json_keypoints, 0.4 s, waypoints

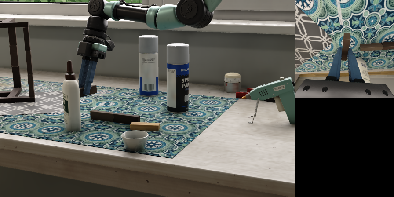R 542 141 70, 4 35 -94, -99 13 0, 14. Camera -313 1266 389, 48 -84 -24, -87 -49 -1
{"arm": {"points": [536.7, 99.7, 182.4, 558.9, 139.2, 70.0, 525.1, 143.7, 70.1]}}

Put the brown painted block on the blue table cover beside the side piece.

{"arm": {"points": [511.0, 165.9, 160.4, 518.7, 209.3, 48.3, 498.7, 208.3, 48.3]}}
